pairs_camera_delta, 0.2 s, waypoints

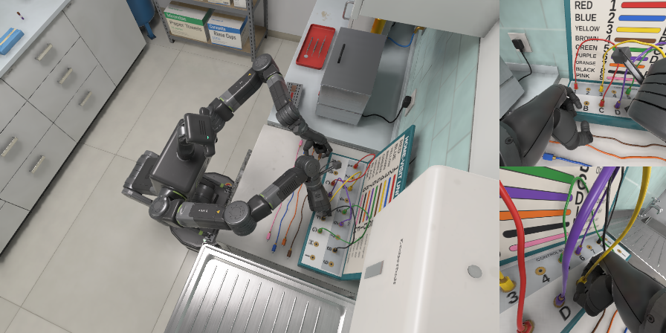R 306 162 1185, 35 40 85, 16 87 -47, 2, tips 20 34 106, 19 57 108, 6 46 63, -10 44 56, -22 42 51. L 273 -30 1197, 13 87 47, -99 12 5, 15, tips 17 -26 107, 17 -68 108, 7 -43 74, -10 -40 66, -22 -39 60. Base. Camera 1222, -7 -43 -90

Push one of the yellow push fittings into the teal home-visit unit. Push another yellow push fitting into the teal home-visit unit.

R: position x=+1 y=+2 z=+3 rotation rx=+0.1 ry=-0.7 rz=+0.2 grip=-2 thumb thumb_x=+0 thumb_y=-1 thumb_z=+1 index index_x=+0 index_y=+0 index_z=+0 middle middle_x=+0 middle_y=+0 middle_z=+0 ring ring_x=+0 ring_y=+0 ring_z=+0 little little_x=+0 little_y=+0 little_z=+0 | L: position x=+1 y=+1 z=+0 grip=+17 thumb thumb_x=-2 thumb_y=+13 thumb_z=+5 index index_x=-2 index_y=-13 index_z=+4 middle middle_x=+0 middle_y=+0 middle_z=+0 ring ring_x=+0 ring_y=+0 ring_z=+0 little little_x=+1 little_y=-1 little_z=+0 | base forward=+0 left=+0 turn_left=+0.0
